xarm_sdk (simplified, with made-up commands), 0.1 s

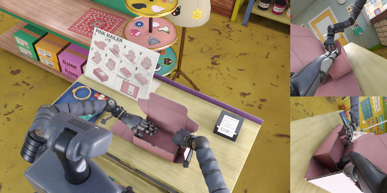R 556 -124 901, 40 1 -92, -1 100 1, 0, tips 13 41 124, 23 53 125, 6 55 124, -10 43 55, -22 42 51. L 495 81 863, -8 -54 -84, -16 84 -52, 30, tips 56 -103 75, 27 -143 97, 4 -153 102, -18 -145 98, -38 -124 84. Base. Camera -199 -405 2190, 54 35 -76, 56 -83 1
right.set_servo_cartesian([556.3, -124.3, 901.0, 179.4, 23.7, -179.6])
right.set_gripper_position(0)
right.move_thumb(12.8, 41.1, 123.6)
right.move_index(23.4, 52.6, 124.6)
right.move_middle(5.6, 54.6, 124.1)
right.move_ring(-10.5, 43.0, 55.5)
right.move_little(-22.3, 41.6, 50.6)
left.set_servo_cartesian([494.7, 81.0, 862.9, -148.1, -8.9, -174.4])
left.set_gripper_position(266)
left.move_thumb(56.5, -103.3, 75.0)
left.move_index(27.0, -143.3, 96.9)
left.move_middle(4.1, -153.4, 101.8)
left.move_ring(-17.9, -144.8, 97.6)
left.move_little(-37.6, -124.3, 84.0)
base.move(0.0, 0.0, 0.0)

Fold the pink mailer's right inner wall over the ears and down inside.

right.set_servo_cartesian([556.4, -125.2, 889.5, 179.9, 22.6, -179.2])
right.move_thumb(17.0, 57.6, 116.9)
right.move_index(21.4, 44.8, 121.4)
right.move_middle(5.5, 47.6, 120.9)
right.move_ring(-10.7, 43.3, 55.3)
right.move_little(-22.0, 41.6, 50.4)
left.set_servo_cartesian([494.2, 83.2, 846.2, -149.0, -12.3, -174.0])
left.set_gripper_position(261)
left.move_thumb(55.6, -103.9, 75.7)
left.move_index(27.1, -143.3, 96.9)
left.move_middle(4.1, -153.5, 101.6)
left.move_ring(-18.1, -144.4, 97.8)
left.move_little(-42.4, -121.4, 85.9)
